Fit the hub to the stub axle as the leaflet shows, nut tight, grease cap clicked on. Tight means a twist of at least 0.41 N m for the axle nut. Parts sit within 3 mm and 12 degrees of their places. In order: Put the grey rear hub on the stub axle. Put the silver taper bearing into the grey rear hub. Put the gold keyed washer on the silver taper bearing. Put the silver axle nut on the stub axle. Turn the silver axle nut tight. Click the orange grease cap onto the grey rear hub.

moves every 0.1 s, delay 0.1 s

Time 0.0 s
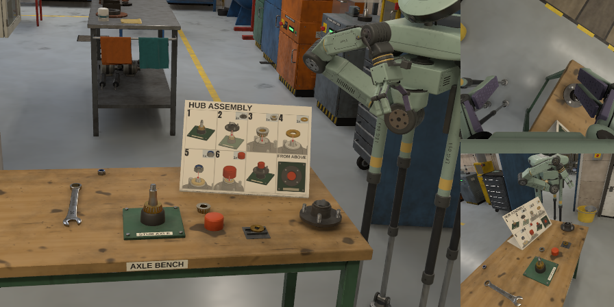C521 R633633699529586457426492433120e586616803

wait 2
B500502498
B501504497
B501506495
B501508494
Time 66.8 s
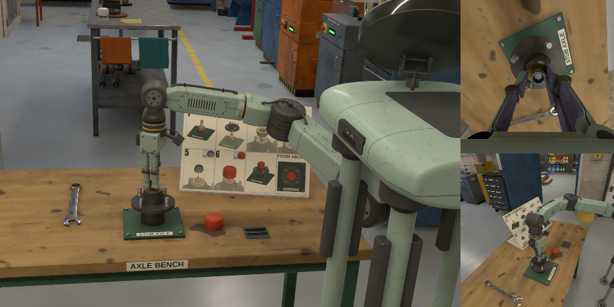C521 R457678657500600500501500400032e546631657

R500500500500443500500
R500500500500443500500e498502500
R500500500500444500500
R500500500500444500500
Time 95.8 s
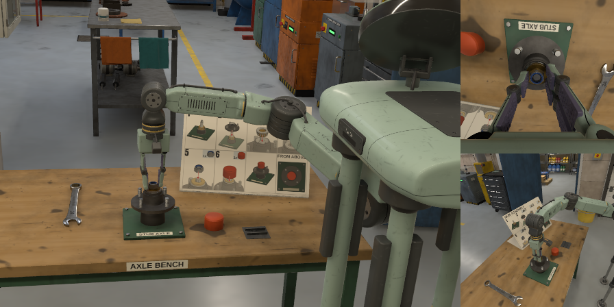C521 R456679656500600500403500477026e546628657

hold
hold
hold
hold
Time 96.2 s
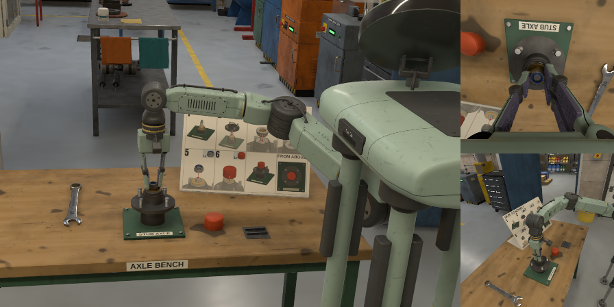C521 R457679656500600500403500477023e546628657

R500500500499503500500
R500500500499504500500
R500500500500506500500
R500500500500506500500
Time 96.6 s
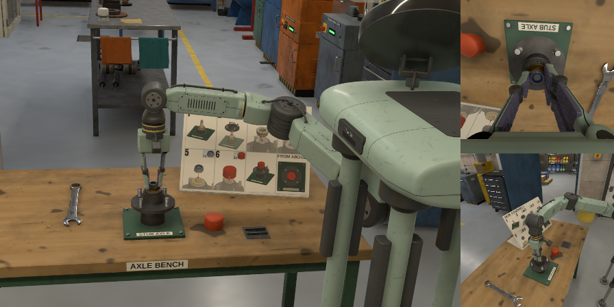C521 R457679656500600499402500479023e546628657

R500500500500507500500
R500500500500507500500
hold
hold
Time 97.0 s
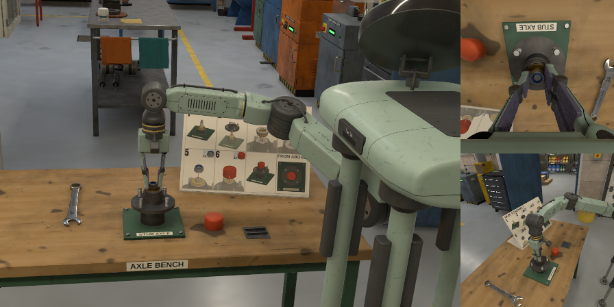C521 R457679656500600500401500485024e547628657

hold
hold
R500501500
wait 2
R500501500500502500510
R500501500500502500508
hold
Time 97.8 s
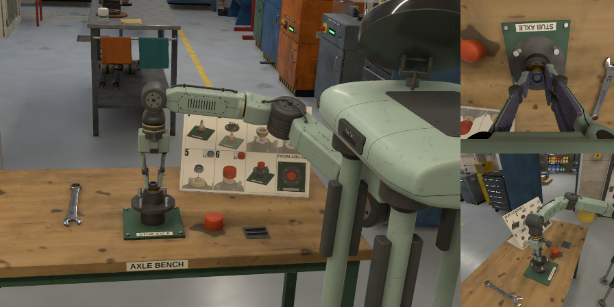C521 R457679656500600500401500487026e547628657

hold
R500500500500491500500
R500500500500474500500e500501500
R500500500500462500500
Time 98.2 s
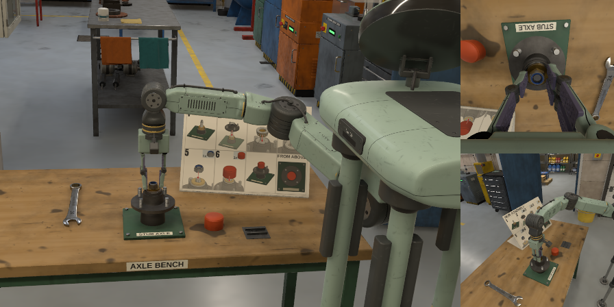C521 R457680656500600500402500483032e547628657

R500500500500458500500
R500500500500468500500e500502501
R500500500500484500500
hold
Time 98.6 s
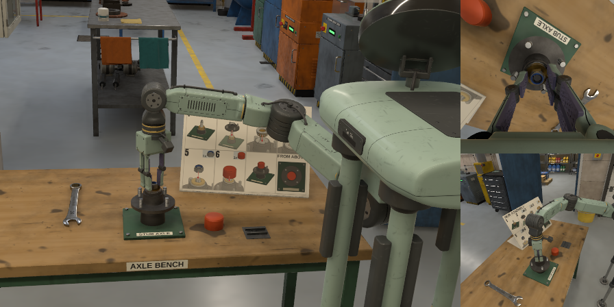C521 R457680656500600500426500432032e546630657

hold
R500500500500500500468
hold
R500500500
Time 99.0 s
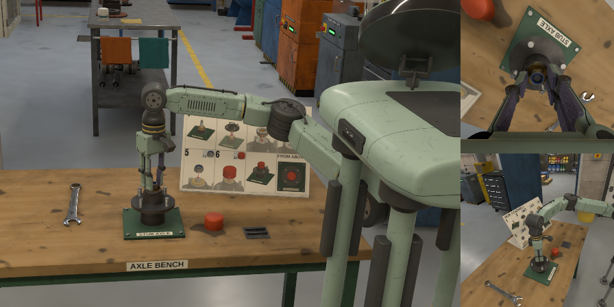C521 R457680656500600500427500431030e546630657

hold
hold
hold
hold
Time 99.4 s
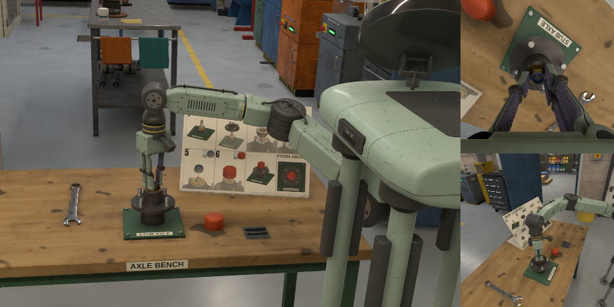C521 R457680656500600500427500431025e546630657

hold
R499500500500513500500
R499500500500535500500
R499500500500551500500e501494499
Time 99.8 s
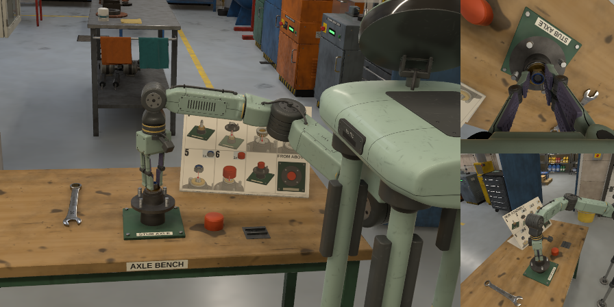C521 R457680656501600500419500442025e546630657

R499500500500556501500
R499500502501545501500
R500500503501523500500
R500500502500509500500
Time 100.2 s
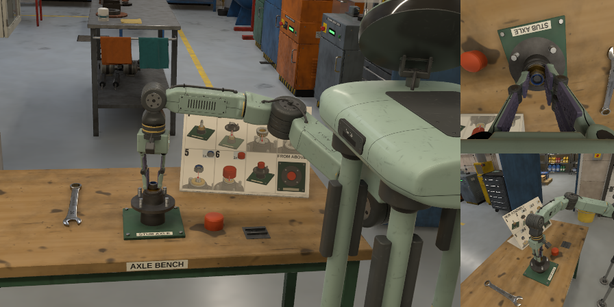C521 R457680656500600500400500506025e546628657

R500500501
hold
R500500501500501500510
R500500501500501500507
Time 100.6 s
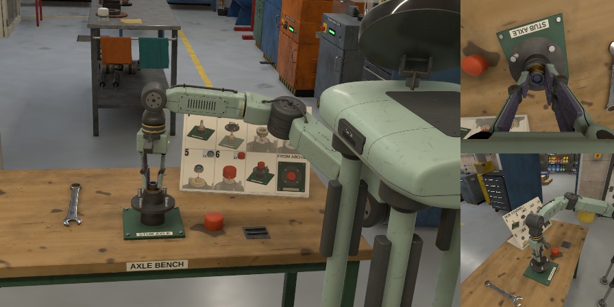C521 R457680656500600499400500507025e547628657

hold
hold
R500500499501489500500e500497499
R500500500501470500500
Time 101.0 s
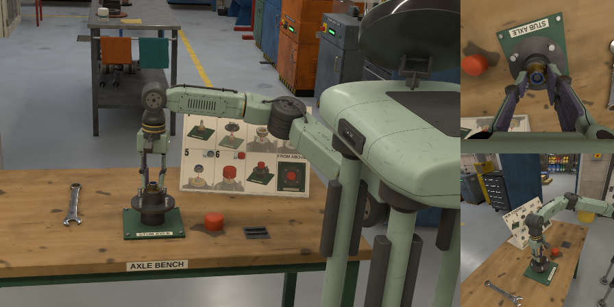C521 R457680656500600499400500506032e547628657

R500500500500456500500
R500500500499450500500e500505502
R500500500500461500500
R500500500500482500500
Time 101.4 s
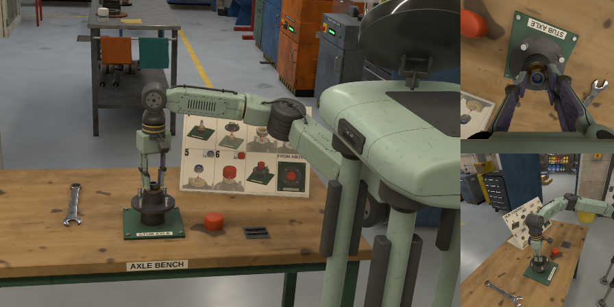C521 R457679656500600499416500446032e546629657

R500501500500495500500
hold
R500500500500500500468
hold
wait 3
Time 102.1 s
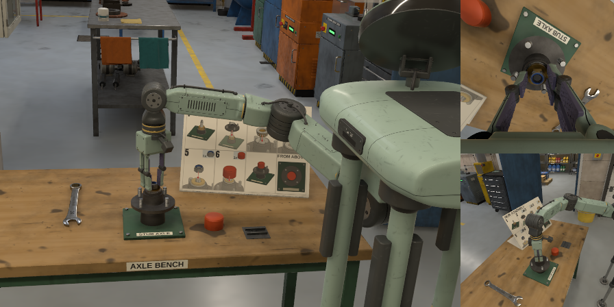C521 R457680656500600500421500439032e546630657

hold
hold
hold
hold
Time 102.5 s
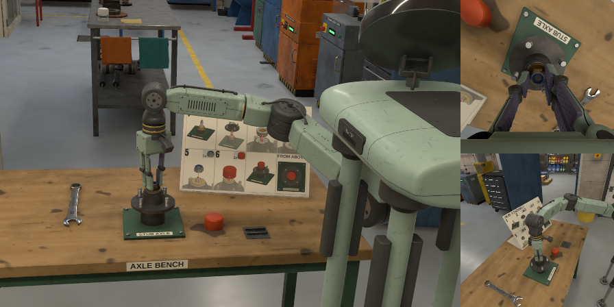C521 R457680656500600500421500439025e546630657

hold
R499500499500513500500
R499500499500535500500e501495499
R499500500500551500500
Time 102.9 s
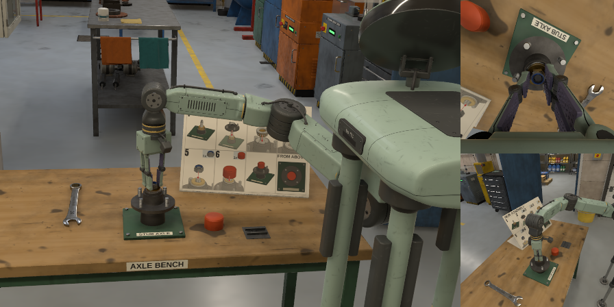C521 R457680656500600500409500458025e546629657

R499500501500556500500e501493498
R499500502501544501500
R500500502501524501500
R500500500500508500500
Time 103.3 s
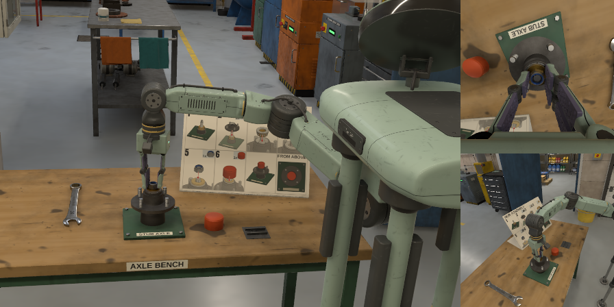C521 R457680656500600500401500515025e547627656

hold
hold
R500500500500500500500
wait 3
R500500500500500500511
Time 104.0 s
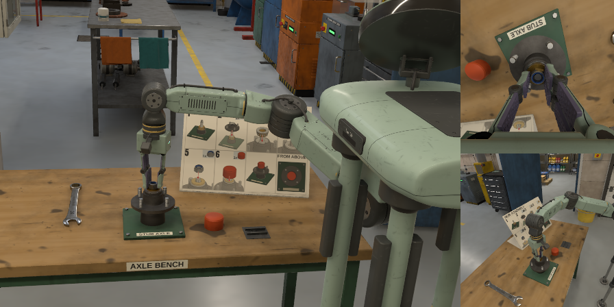C521 R457680656500600500402500518024e547627656

hold
hold
R500500500
hold
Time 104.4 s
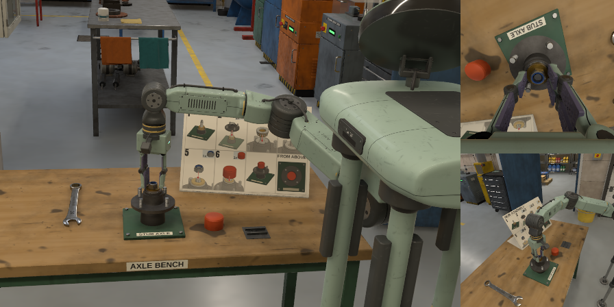C521 R457680656500600500402500518035e547627656

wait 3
R500497500
R500496500
R500497499
hold
R500500500
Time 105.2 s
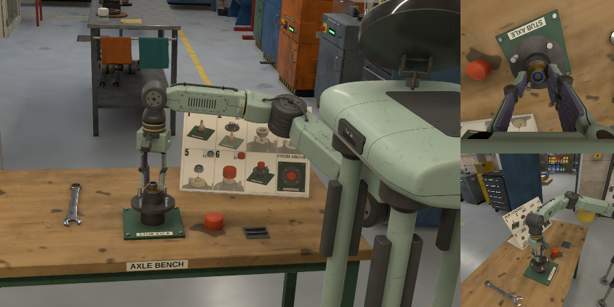C521 R457679656500600500402500518035e547627656

hold
R500497500
R499491500
R500480499
R501468499499501500507
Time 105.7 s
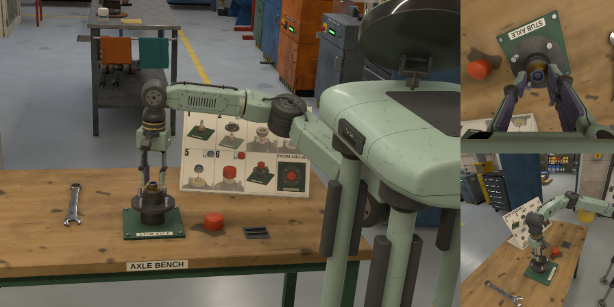C521 R457677656500600500402500518035e547626656

R506466499496504501500
R513471500493509502519e514488504
R522486500489514504500e530494517
R529502500484519506519e546505529
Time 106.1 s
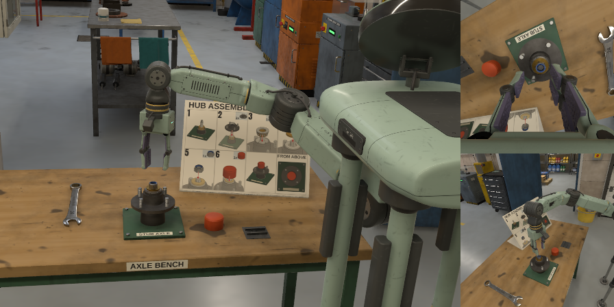C521 R461663656497600493404499527052e553621658

R534514500482522508500
R537518500481524510515
R538519499481524512500
R538519499482525514500e582530521
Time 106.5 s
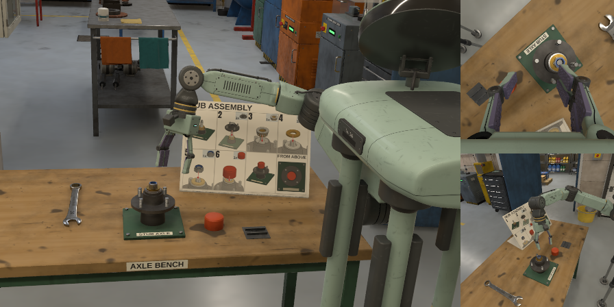C521 R473667656482595474415499553073e573626669

R538519500483525515500e586532512
R537518500485524516500
R536520500487524517500
R534523500489522517500
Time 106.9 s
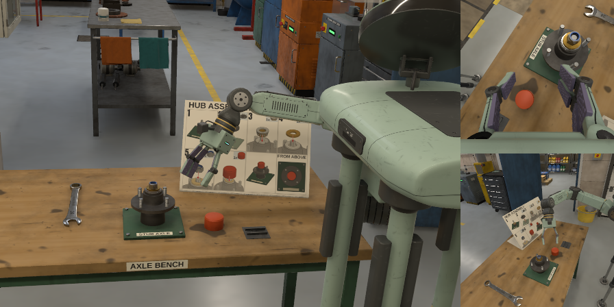C521 R489675656452580465440499580073e608639675

R527525500492517515500
R519528500495512511500
R511526500497507506500e524518488
R505520500499503502500e509507495
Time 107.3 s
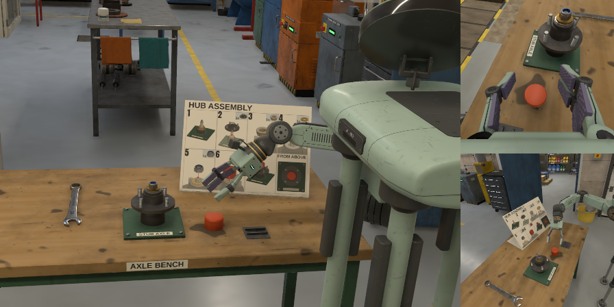C521 R501686657427563472464500593073e635656669

R501512500e501504499
hold
hold
hold
